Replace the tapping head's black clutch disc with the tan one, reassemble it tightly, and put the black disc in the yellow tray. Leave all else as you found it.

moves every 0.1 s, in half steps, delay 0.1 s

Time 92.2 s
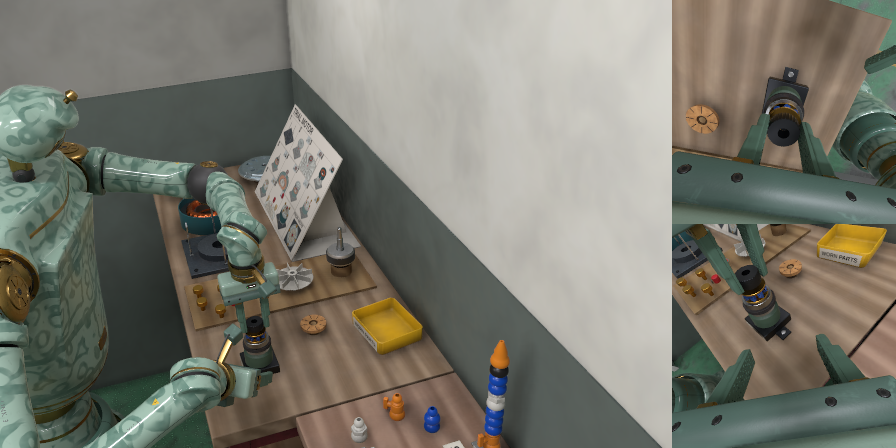C531 R447726488524560576595500470074e374713411 L446721516499600500407499464035e419672583

hold
L496500503501500496515
hold
hold
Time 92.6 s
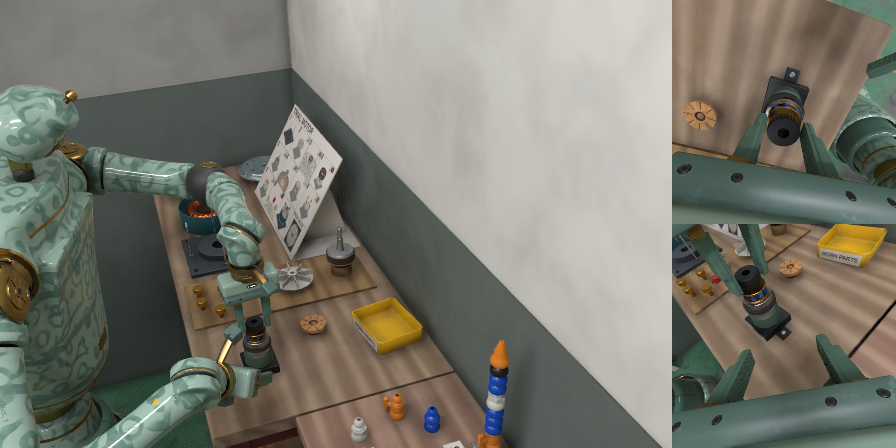C531 R447726488524560576595500470074e374713411 L446721517499600500408499462050e419672583

L500500500500502498500
L500500500500526500500
L500500500500568502500
L500498500502598502500
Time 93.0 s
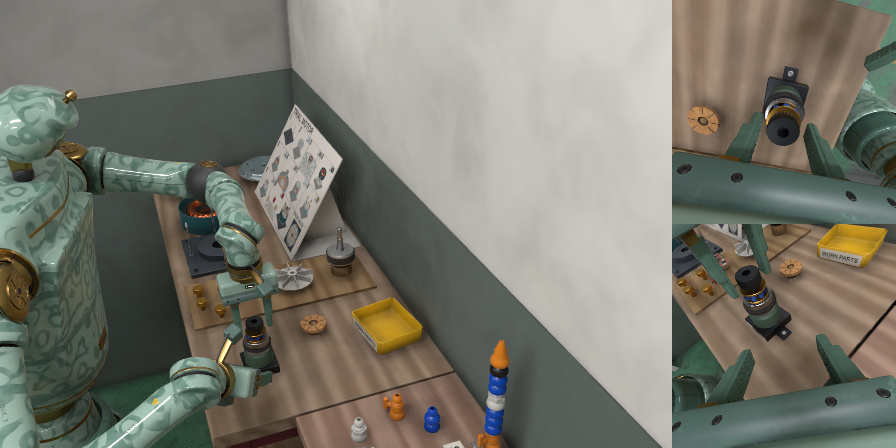C531 R447726488524560576595500470074e374713411 L446721517500600500403500475050e419672584

L500498500502608500500
L498498500502608500500e501482504
L498498500502608502500
L500498500502608502500
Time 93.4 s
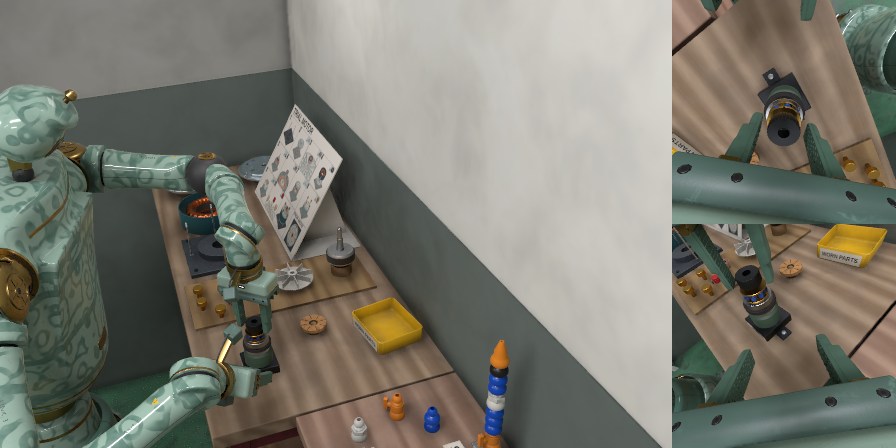C531 R447726488524560576595500470074e374713411 L446721517500600500414500552050e420667584

L500498500500608502500
L500500502500608502500
L500498502502608500500
L498498500502610500500
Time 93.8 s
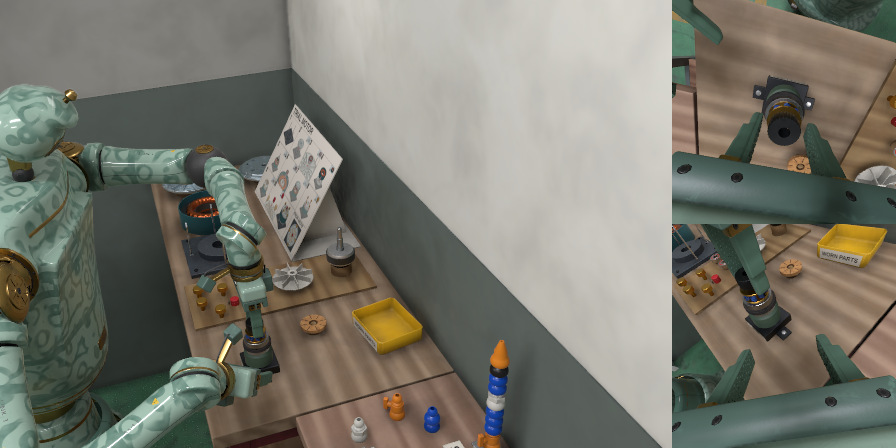C531 R447726488524560576595500470074e374713411 L446721517500600500477500597050e420663584

L498498498502610502500
L500498500502608502500
L500498500500608502500e500490500
L498498500500610502500
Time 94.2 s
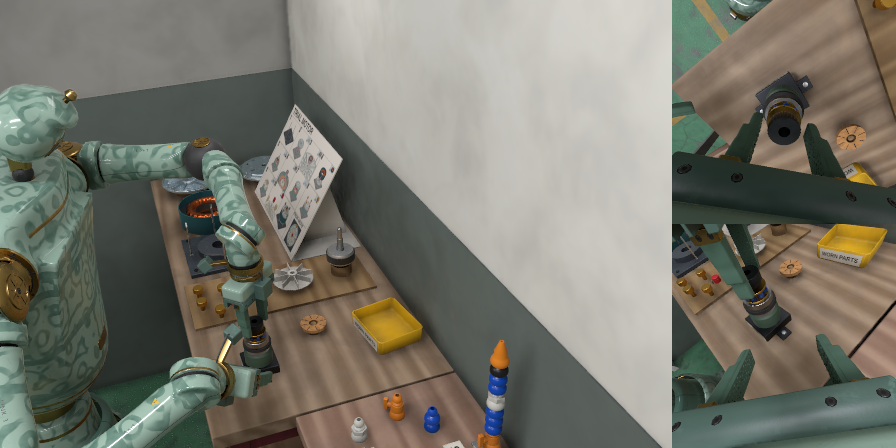C531 R447726488524560576595500470074e374713411 L446721517500600500555500584050e420658583

L500500500502610502500
L500498500502608500500
L500498500502608500500
L498500502502610502500
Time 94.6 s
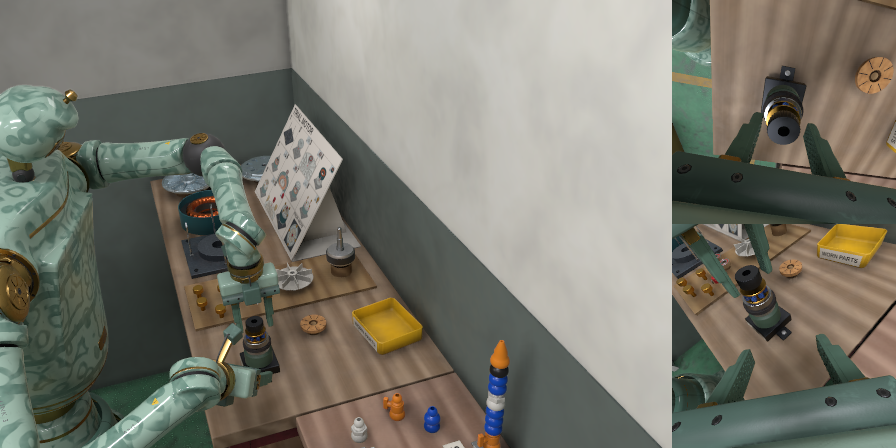C531 R447726488524560576595500470074e374713411 L446721516500600500598500519050e420655583

L498498500502610502500
L500498500500608502500
L500498500502608502500
L500498500502608502500
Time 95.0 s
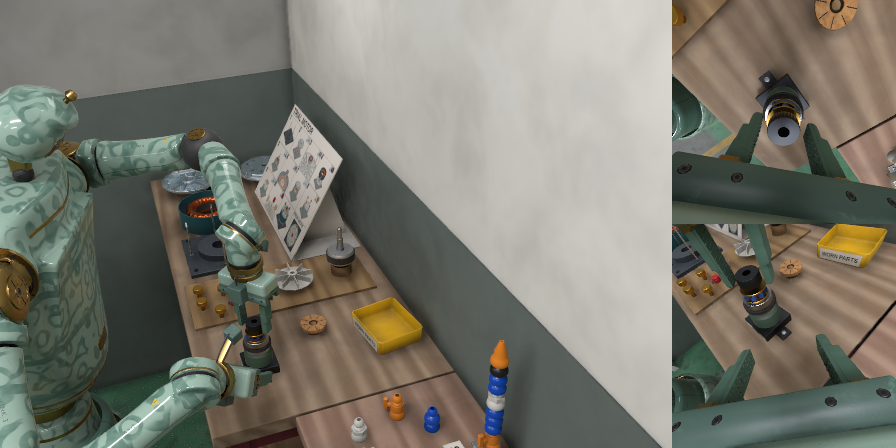C531 R447726488524560576595500470074e374713411 L446721517500600500581500442050e419652582

L498498500502608502500
L498500502502610502500e500500500
L500500500502608502500
L500498500500584500500
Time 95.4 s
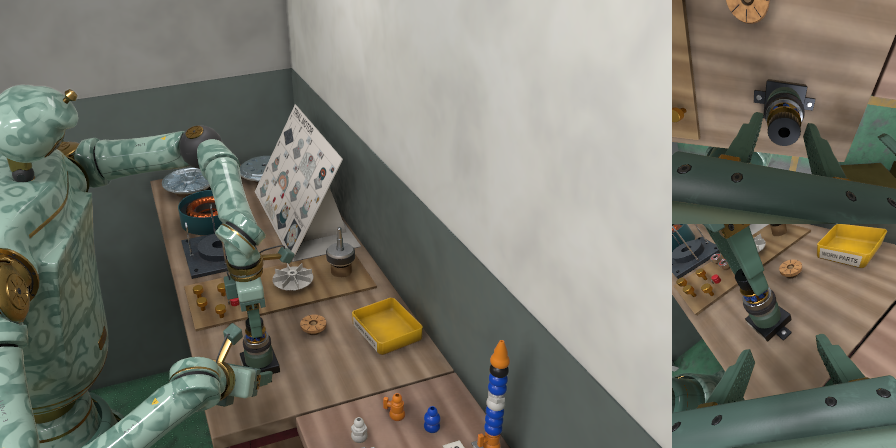C531 R447726488524560576595500470074e374713411 L446721517500600500514500401050e419650582

L500498500500542500500
hold
hold
L498500500500500500500
L498500500500500500460
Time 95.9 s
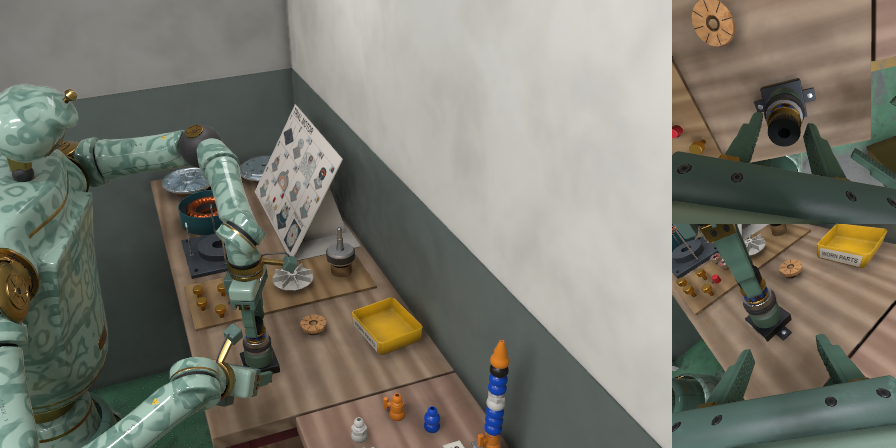C531 R447726488524560576595500470074e374713411 L446721517500600500486500401050e419649582

L498498500500500500460
L500498500500500500460
L500498500500500500490
L500498500500500500490
L500498500500500500490
L500498500500486500500
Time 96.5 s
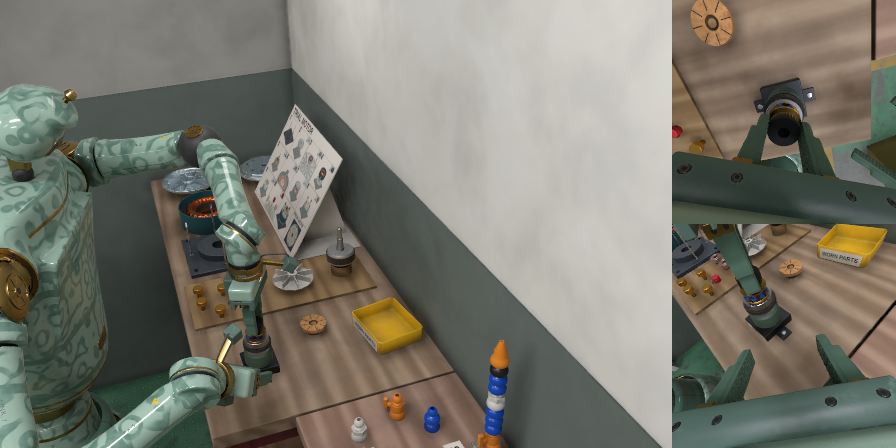C531 R447726488524560576595500470074e374713411 L446721516500600500486500401035e419650582

L500498500500460500500
L500498500500432498500
L500498500498408498500
L500498500498392498500
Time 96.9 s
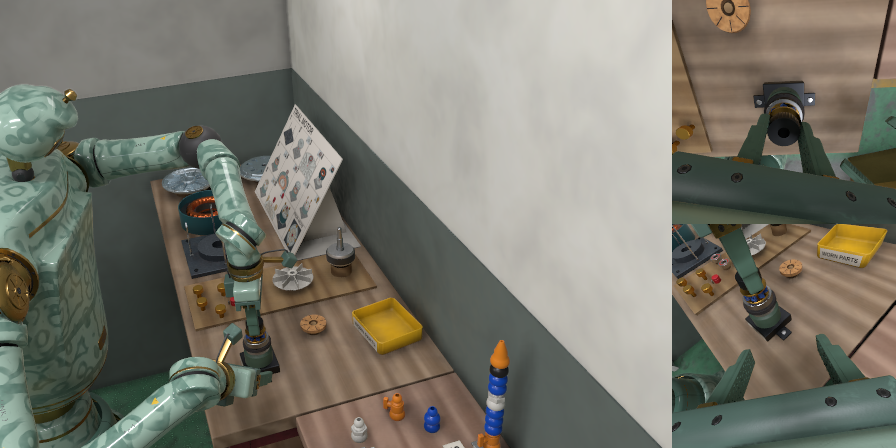C531 R447726488524560576595500470074e374713411 L446721517500600501513501401035e419650581

L500498500497386496500
L500498500497388496500
L500498498497388496500
L500498498497386496500
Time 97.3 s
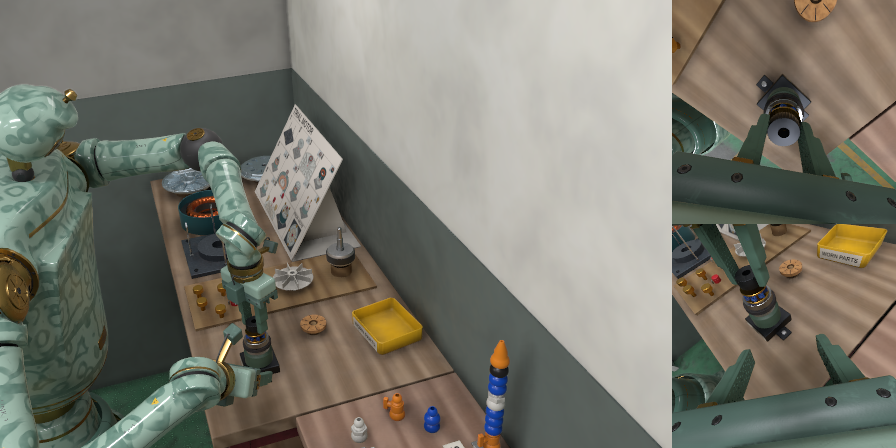C531 R447726488524560576595500470074e374713411 L446721517499600501581501441035e419652582

L500498498495386497500
L500498498497388494500
L500498498497388494500
L500498498497388494500e502520510
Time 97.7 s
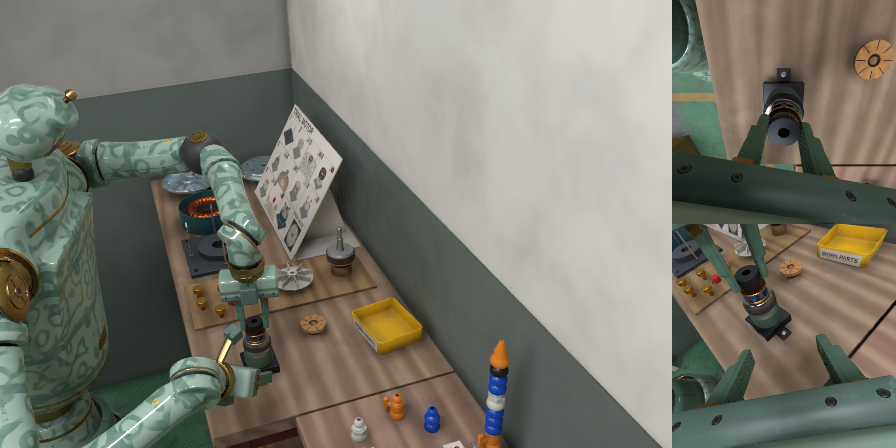C531 R447726488524560576595500470074e374713411 L446721517498600501598502521035e419654582

L502498498499388494500
L502498498499388496500
L502498498499388496500
L502500498499388494500
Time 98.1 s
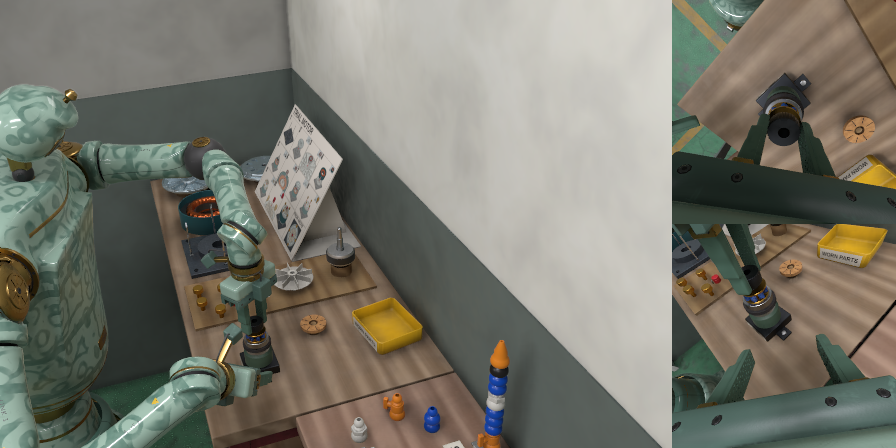C531 R447726488524560576595500470074e374713411 L446721517498600500551501586035e420658583

L502500498499386494500
L500500500499388496500
L500500500500388498500e500526500
L500500500500388498500
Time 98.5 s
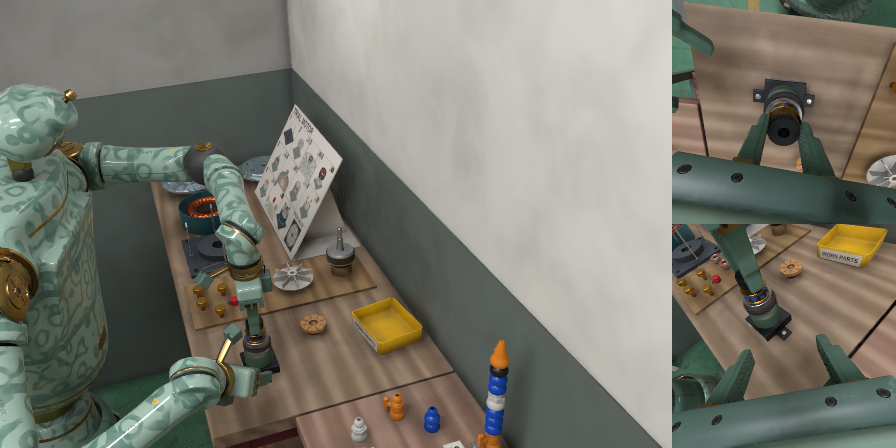C531 R447726488524560576595500470074e374713411 L446721517499600500470500595035e420661584

L500500498498386498500
L500498498497386496500
L500496500497388496500
L498496500498388498500
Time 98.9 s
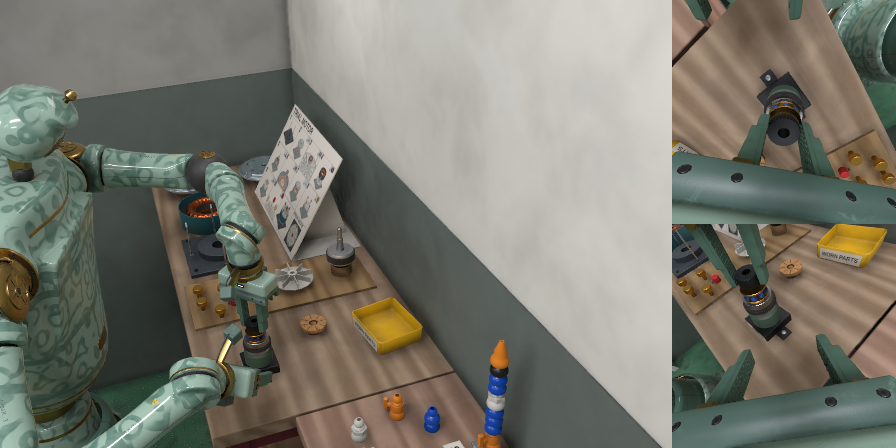C531 R447726488524560576595500470074e374713411 L446721516500600500409500542035e420667584

L498496498498388498500
L498496498500412498500
L498496500500456500500
hold
